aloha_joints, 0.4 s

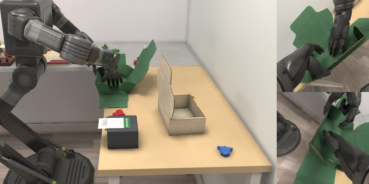R joints 82 44 -109 109 86 -41 -24, 371 -100 804, 0 -13 -99, 5 99 -13, 30, tips 56 104 75, 27 143 97, 4 153 101, -17 144 97, -40 123 85. L joints 39 30 -75 136 -1 -97 69, 340 37 863, 19 -4 -98, -96 19 -19, 72, tips 16 -3 124, 24 -90 126, 6 -90 125, -10 -40 66, -21 -39 60. Torso joints 296. Base. Camera 428 -1575 1455, 5 91 -40, 100 -5 1
[0.682, 0.519, -1.308, 2.378, -0.017, -1.686, 1.203, 0.75, 0.016, -0.003, 0.124, 0.024, -0.090, 0.126, 0.006, -0.090, 0.125, -0.010, -0.040, 0.066, -0.021, -0.039, 0.060, 1.439, 0.759, -1.899, 1.908, 1.504, -0.712, -0.427, 0.31, 0.056, 0.104, 0.075, 0.027, 0.143, 0.097, 0.004, 0.153, 0.101, -0.017, 0.144, 0.097, -0.040, 0.123, 0.085, 0.296, 0.000, 0.000, 0.000]

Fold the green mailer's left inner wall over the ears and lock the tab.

[0.751, 0.468, -1.168, 2.238, 0.325, -1.759, 1.166, 0.89, 0.014, 0.005, 0.124, 0.024, -0.096, 0.126, 0.006, -0.096, 0.125, -0.010, -0.040, 0.066, -0.021, -0.039, 0.060, 1.441, 0.745, -1.909, 1.898, 1.498, -0.731, -0.417, 0.27, 0.056, 0.104, 0.075, 0.027, 0.144, 0.097, 0.005, 0.146, 0.109, -0.018, 0.145, 0.097, -0.040, 0.123, 0.086, 0.297, 0.000, 0.000, 0.000]
